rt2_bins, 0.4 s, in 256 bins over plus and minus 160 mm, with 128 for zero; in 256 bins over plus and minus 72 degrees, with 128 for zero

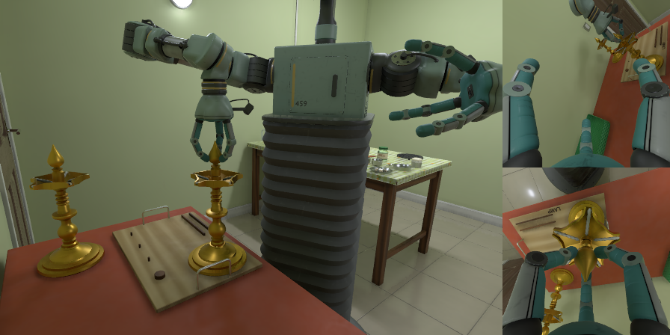R 369 -185 303, 0 0 -100, 95 30 0, 29, tips 0 -23 145, 19 11 145, -20 12 145. L 411 225 452, 25 -96 -10, -88 -18 -43, 142, tips 0 82 147, 71 -41 147, -71 -41 147. Base. Camera 974 185 459, -88 -40 -25, -41 91 1

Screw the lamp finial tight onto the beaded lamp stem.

0 128 128 128 128 128 52 229 128 130 127 126 127 126 130 127 126 128 128 128 128 128 128 0 128 128 128 128 128 128 128 128 128 128 128 128
